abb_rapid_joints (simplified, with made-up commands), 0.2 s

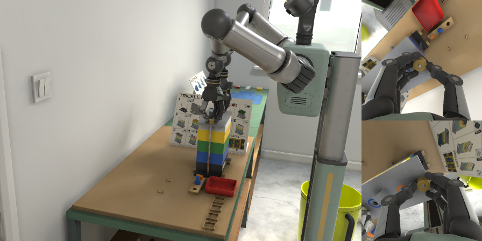R joints 130 24 -121 129 -58 20 -57, 396 -97 291, 0 0 -100, -37 -93 0, 24, tips 0 -18 144, 23 15 145, 0 24 147, -23 15 145. L joints 124 29 -114 131 -67 18 57, 395 115 291, 1 0 -100, 67 74 0, 24, tips 0 18 144, 23 -11 144, 0 -24 147, -23 -13 145. Torso joints 775. Base. Camera 105 1603 739, 26 -92 -29, -96 -29 4
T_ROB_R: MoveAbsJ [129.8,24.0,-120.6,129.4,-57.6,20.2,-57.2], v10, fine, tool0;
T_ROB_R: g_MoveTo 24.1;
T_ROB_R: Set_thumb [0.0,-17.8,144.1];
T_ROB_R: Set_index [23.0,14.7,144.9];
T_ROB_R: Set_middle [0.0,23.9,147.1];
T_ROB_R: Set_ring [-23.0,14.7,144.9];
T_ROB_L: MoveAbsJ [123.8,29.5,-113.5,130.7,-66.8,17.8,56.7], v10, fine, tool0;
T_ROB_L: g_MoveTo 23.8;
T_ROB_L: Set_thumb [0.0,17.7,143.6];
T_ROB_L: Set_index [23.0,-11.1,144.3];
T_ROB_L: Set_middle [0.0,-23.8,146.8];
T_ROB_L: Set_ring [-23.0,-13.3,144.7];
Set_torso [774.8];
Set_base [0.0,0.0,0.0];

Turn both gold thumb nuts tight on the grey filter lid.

T_ROB_R: MoveAbsJ [128.3,24.8,-118.9,129.1,-59.7,19.9,-30.3], v40, fine, tool0;
T_ROB_R: g_MoveTo 9.4;
T_ROB_R: Set_thumb [0.0,-15.9,143.8];
T_ROB_R: Set_index [23.0,16.9,145.9];
T_ROB_R: Set_middle [0.0,16.5,146.1];
T_ROB_R: Set_ring [-23.0,16.9,145.9];
T_ROB_L: MoveAbsJ [125.1,28.5,-114.9,130.5,-65.2,18.4,29.7], v30, fine, tool0;
T_ROB_L: g_MoveTo 8.8;
T_ROB_L: Set_thumb [0.0,17.2,144.1];
T_ROB_L: Set_index [23.0,-14.9,145.4];
T_ROB_L: Set_middle [0.0,-17.6,145.7];
T_ROB_L: Set_ring [-23.0,-17.1,145.7];
